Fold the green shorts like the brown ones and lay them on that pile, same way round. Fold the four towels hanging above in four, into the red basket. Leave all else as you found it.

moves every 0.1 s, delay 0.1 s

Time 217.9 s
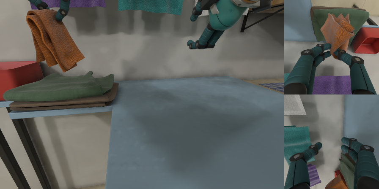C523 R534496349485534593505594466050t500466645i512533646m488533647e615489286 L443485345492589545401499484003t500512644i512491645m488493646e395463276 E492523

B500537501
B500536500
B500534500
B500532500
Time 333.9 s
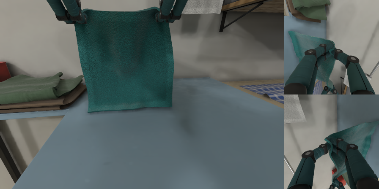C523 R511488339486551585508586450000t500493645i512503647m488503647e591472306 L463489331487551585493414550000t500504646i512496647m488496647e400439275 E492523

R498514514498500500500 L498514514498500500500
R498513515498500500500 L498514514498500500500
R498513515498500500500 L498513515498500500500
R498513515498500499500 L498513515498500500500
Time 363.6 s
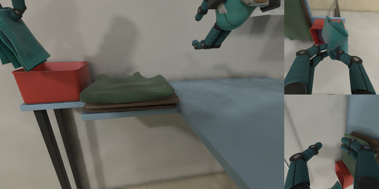C523 R536496348485534593506594466050t500466645i512533647m488533646e621475284 L418486339493588546401500485004t500507643i512484644m488488647e380447254 E491523

B528536500
B528536500
B526533500
B524531500
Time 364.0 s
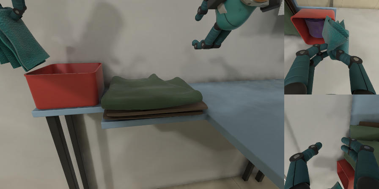C523 R536496348485534593506594466050t500466645i512533647m488533646e620475285 L418486339493588546401500485004t500507643i512484644m488488647e378446255 E492523

B522528499
B519524499
B514518500
B510513501
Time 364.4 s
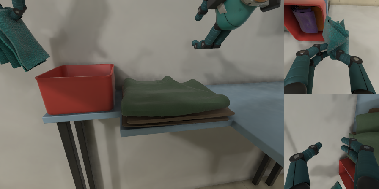C523 R536496348485534593506594466050t500466645i512533647m488533646e621475284 L418486339493588546401500485004t500507643i512484644m488488647e380446254 E492523

B506507500
hold
hold
hold
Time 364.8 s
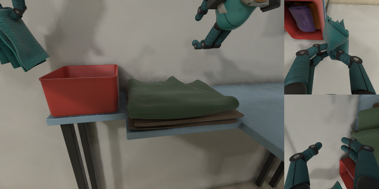C523 R536496348485534593506594466050t500466645i512533647m488533646e620475285 L418486339493588546401500485004t500507643i512484644m488488647e378446255 E492523

hold
hold
hold
hold
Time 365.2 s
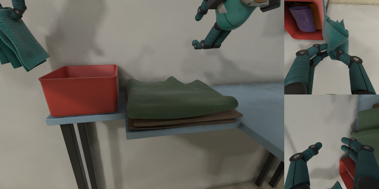C523 R536496348485534593506594466050t500466645i512533647m488533646e620475285 L418486339493588546401500485004t500507643i512484644m488488647e378447255 E492523

hold
hold
hold
hold
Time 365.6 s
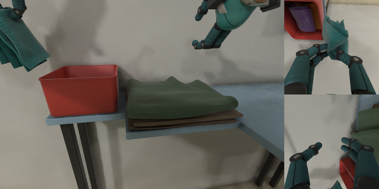C523 R536496348485534593506594466050t500466645i512533647m488533646e620475285 L418486339493588546401500485004t500507643i512484644m488488647e378447255 E492523

hold
hold
hold
hold
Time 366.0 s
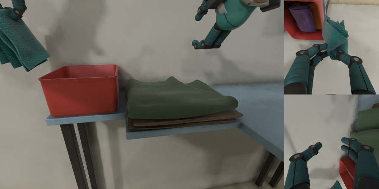C523 R536496348485534593506594466050t500466645i512533647m488533646e620475285 L418486339493588546401500485004t500507643i512484644m488488647e378447255 E492523

hold
hold
hold
hold
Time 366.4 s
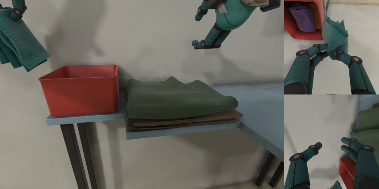C523 R536496348485534593506594466050t500466645i512533647m488533646e620475285 L418486339493588546401500485004t500507643i512484644m488488647e378447255 E492523

hold
hold
hold
hold
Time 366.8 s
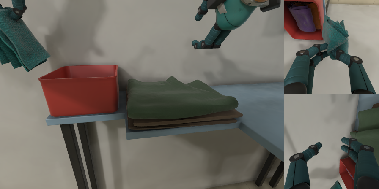C523 R536496348485534593506594466050t500466645i512533647m488533646e620475285 L418486339493588546401500485004t500507643i512484644m488488647e378447255 E492523

hold
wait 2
L499503501
L498507503499500500500
L498509504
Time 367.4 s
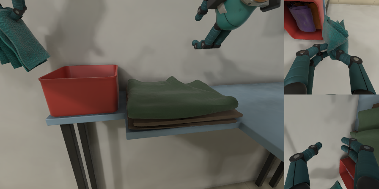C523 R536496348485534593506594466050t500466645i512533647m488533646e620475285 L418487340493588546401500485004t500507643i512484644m488488647e378447255 E492523

L498509504499500500500
L498510504499499500500
L498511505499499500500
L498512505498500500500
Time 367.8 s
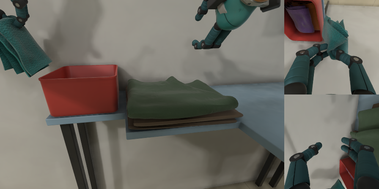C523 R536496348485534593506594466050t500466645i512533647m488533646e620475285 L417491342493589544401500484004t500507643i512484644m488488647e379449257 E492523

L499512505
L500514506498500500500
L500514506498500500500
L501515507498499500500
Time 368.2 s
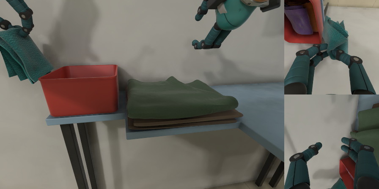C523 R536496348485534593506594466050t500466645i512533647m488533646e620475285 L417496344493590542401499485004t500507643i512484644m488488647e380451259 E492523

L504516507497499501500
L506515506496500502500
L508513505497500502500
L509511505498500502500
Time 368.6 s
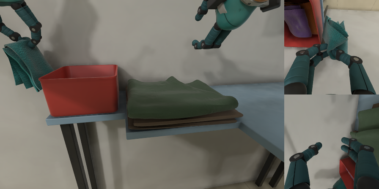C523 R536496348485534593506594466050t500466645i512533647m488533646e620475285 L418503346492592538401497484004t500507643i512484644m488488647e382454263 E492523

L512509504498500502500
L515507504498500501500t500476486
L517506503498500501500
L519506503498500502500e514499513
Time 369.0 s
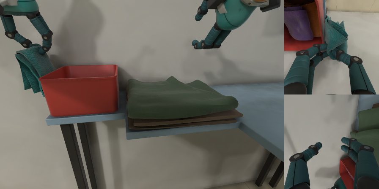C523 R536496348485534593506594466050t500466645i512533647m488533646e620475285 L424507349489593534401494484004t500507643i512484644m488488647e388456269 E492523

L519506503498500502500i500515495m500526488
L518506503498500501500i500515494
L517507503498500501500
L516506503498499501500m500526487
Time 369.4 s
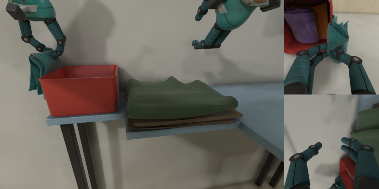C523 R536496348485534593506594466050t500466645i512533647m488533646e620475285 L431510350487594532402492485004t500507644i512484644m488488647e393456274 E492523

L515506502498500500500t500475485
L513506502498500500500
L512507502497500500500
L513506502
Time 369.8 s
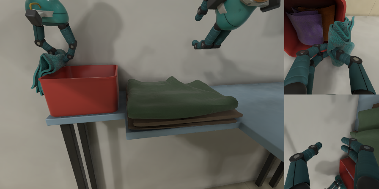C523 R536496348485534593506594466050t500466645i512533647m488533646e620475285 L437512351486595529402491484004t500507644i512484644m488489647e398457278 E492523

L512505502498500500500
L510505502
L509505501498500500500
L508505501
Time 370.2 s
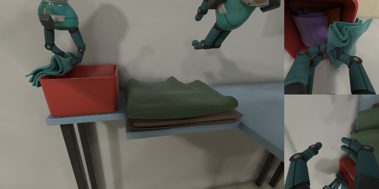C523 R536496348485534593506594466050t500466645i512533647m488533646e620475285 L442515352486596526402490485004t500507644i512484644m488489647e402459281 E492523

L508504501499499500500
hold
hold
hold
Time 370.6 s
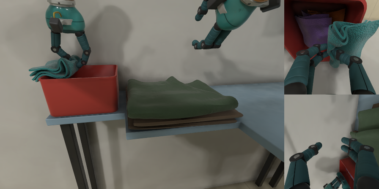C523 R536496348485534593506594466050t500466645i512533647m488533646e620475285 L445516353486596524402490484004t500507644i512484644m488489647e405460282 E492523

hold
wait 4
L503501501499500501500
L506501501
L508502501499500500500
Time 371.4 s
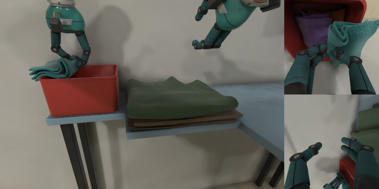C523 R536496348485534593506594466050t500466645i512533647m488533646e620475285 L445516353486596524402489484004t500507644i512484644m488489647e406460283 E492523

L508502502499500500500
L509503502498500500500
L510503501498500501500i500515494
L511504501498500501500
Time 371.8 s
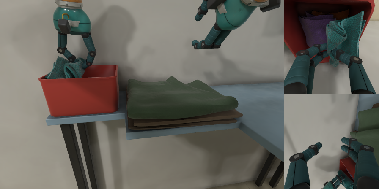C523 R537496348485534593506594466050t500466645i512533647m488533646e620475285 L449517353486597522402489484004t500507644i512484644m488489647e409461285 E492523

L511505502498500501500
L511506502498500500500
L512506502498500500500
L513506502498500500500e514500505
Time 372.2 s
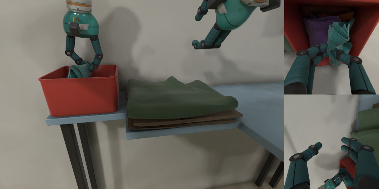C523 R536496348485534593506594466050t500466645i512533647m488533646e620475285 L453519354485597519402488485004t500508644i512484644m488489647e414462287 E492523

L512506502497500500500
L510507501497500500500
L509509501498500499500
L506509501498499499500
